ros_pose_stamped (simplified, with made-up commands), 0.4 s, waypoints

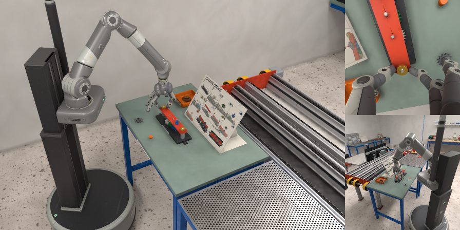R 495 258 96, 0 0 -100, -97 -25 0, 34, tips 0 -30 176, 30 102 173, 0 27 178, -30 101 173. Base. Camera 704 -1501 1352, -7 80 -60, 100 9 0
pose: {position: {x: 0.4951, y: 0.2579, z: 0.0962}, orientation: {x: -0.791, y: 0.611, z: 0.002, w: 0.001}}
gripper: {position: 0.0341}
thumb: {thumb_x: 0.0000, thumb_y: -0.0301, thumb_z: 0.1761}
index: {index_x: 0.0303, index_y: 0.1020, index_z: 0.1731}
middle: {middle_x: 0.0000, middle_y: 0.0272, middle_z: 0.1783}
ring: {ring_x: -0.0303, ring_y: 0.1014, ring_z: 0.1727}
base: {forward: 0.0000, left: 0.0000, turn_left: 0.000}

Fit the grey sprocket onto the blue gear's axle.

pose: {position: {x: 0.4951, y: 0.2582, z: 0.1001}, orientation: {x: -0.792, y: 0.611, z: 0.002, w: 0.001}}
gripper: {position: 0.0351}
thumb: {thumb_x: 0.0000, thumb_y: -0.0310, thumb_z: 0.1760}
index: {index_x: 0.0303, index_y: 0.1237, index_z: 0.1577}
middle: {middle_x: 0.0000, middle_y: 0.0280, middle_z: 0.1783}
ring: {ring_x: -0.0303, ring_y: 0.1235, ring_z: 0.1578}
base: {forward: 0.0000, left: 0.0001, turn_left: 0.000}
